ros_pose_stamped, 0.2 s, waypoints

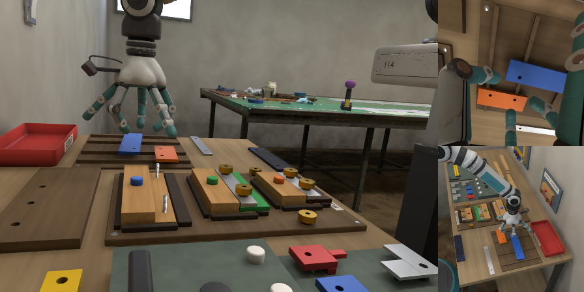R 670 -156 59, 0 0 -100, -66 -75 0, 59, tips 0 -37 139, 113 -37 129, 22 31 139, -22 30 139, -113 -37 129. Base. Camera 672 543 195, -24 -94 -23, -97 23 8
pose: {position: {x: 0.6700, y: -0.1564, z: 0.0586}, orientation: {x: -0.936, y: 0.352, z: -0.001, w: 0.002}}
gripper: {position: 0.0592}
thumb: {thumb_x: 0.0000, thumb_y: -0.0374, thumb_z: 0.1390}
index: {index_x: 0.1127, index_y: -0.0367, index_z: 0.1291}
middle: {middle_x: 0.0219, middle_y: 0.0306, middle_z: 0.1392}
ring: {ring_x: -0.0224, ring_y: 0.0304, ring_z: 0.1389}
little: {little_x: -0.1128, little_y: -0.0371, little_z: 0.1290}
base: {forward: 0.0000, left: 0.0000, turn_left: 0.000}

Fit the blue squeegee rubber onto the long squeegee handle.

pose: {position: {x: 0.6747, y: -0.1996, z: 0.0581}, orientation: {x: -0.839, y: 0.545, z: -0.001, w: 0.001}}
gripper: {position: 0.0587}
thumb: {thumb_x: 0.0000, thumb_y: -0.0372, thumb_z: 0.1396}
index: {index_x: 0.1121, index_y: -0.0367, index_z: 0.1293}
middle: {middle_x: 0.0219, middle_y: 0.0305, middle_z: 0.1392}
ring: {ring_x: -0.0224, ring_y: 0.0302, ring_z: 0.1390}
little: {little_x: -0.1136, little_y: -0.0363, little_z: 0.1284}
base: {forward: -0.0001, left: 0.0000, turn_left: 0.000}
